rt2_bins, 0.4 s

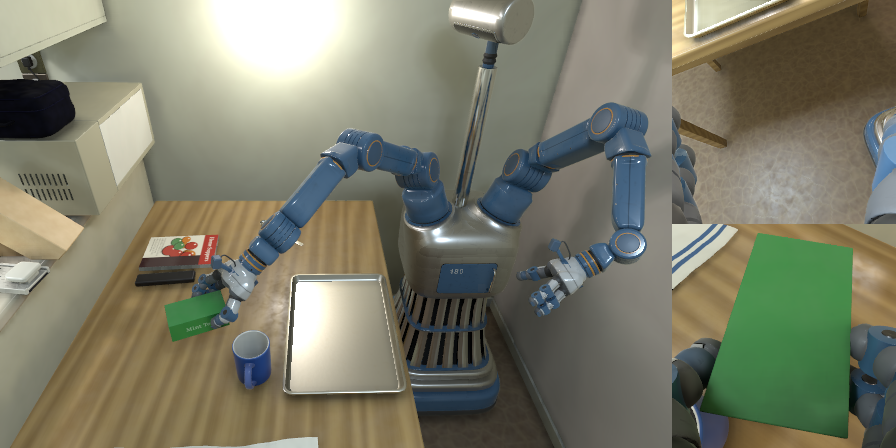R 551 -718 149, 40 -68 -61, -86 -51 0, 66, tips 0 -45 116, 15 45 117, -15 42 117. L 494 19 138, -2 -81 -58, -96 18 -22, 115, tips 0 72 116, 15 -71 117, -15 -71 117. Camera 1251 -489 833, -83 4 -56, 4 100 2

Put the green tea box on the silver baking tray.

0 99 194 151 128 127 113 142 128 128 128 128 128 128 128 128 128 128 128 128 128 128 128 0 128 128 128 128 128 128 128 128 128
